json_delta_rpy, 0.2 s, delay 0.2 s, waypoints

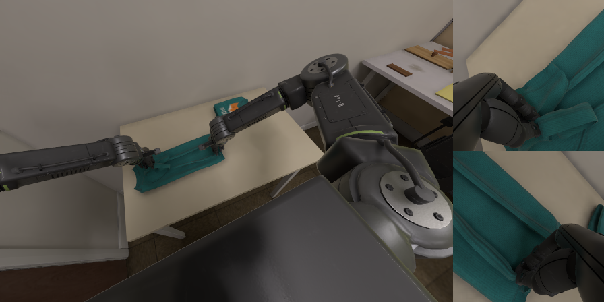R 456 -149 33, -26 1 -96, 96 -3 -26, 0, tips 13 36 104, 18 43 106, 5 44 106, -10 38 102, -23 40 92. L 503 109 53, -21 1 -98, -98 4 21, 0, tips 12 -33 104, 19 -43 106, 3 -42 105, -11 -39 103, -24 -40 92. Base. Camera 117 -31 599, 48 -24 -84, -44 -90 0

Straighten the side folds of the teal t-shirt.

{"right": {"position": {"x": 3.5, "y": 0.8, "z": -2.0}, "rotation": {"roll": 0.1, "pitch": -0.5, "yaw": 0.0}, "thumb": {"thumb_x": 5.0, "thumb_y": 33.5, "thumb_z": -20.9}, "index": {"index_x": -2.5, "index_y": -20.8, "index_z": -10.6}, "middle": {"middle_x": -1.0, "middle_y": -11.2, "middle_z": -6.0}, "ring": {"ring_x": 0.1, "ring_y": 0.2, "ring_z": -0.4}, "little": {"little_x": 0.1, "little_y": 0.8, "little_z": -0.1}}, "left": {"position": {"x": 2.3, "y": -0.5, "z": -3.1}, "rotation": {"roll": 0.2, "pitch": 0.4, "yaw": 0.0}, "thumb": {"thumb_x": 5.2, "thumb_y": -33.8, "thumb_z": -20.1}, "index": {"index_x": -3.7, "index_y": 20.1, "index_z": -10.4}, "middle": {"middle_x": 1.2, "middle_y": 10.1, "middle_z": -5.7}, "ring": {"ring_x": 0.0, "ring_y": -0.7, "ring_z": -0.1}, "little": {"little_x": 0.1, "little_y": 0.0, "little_z": 0.0}}, "base": {"forward": 0.3, "left": 0.0, "turn_left": 0.0}}
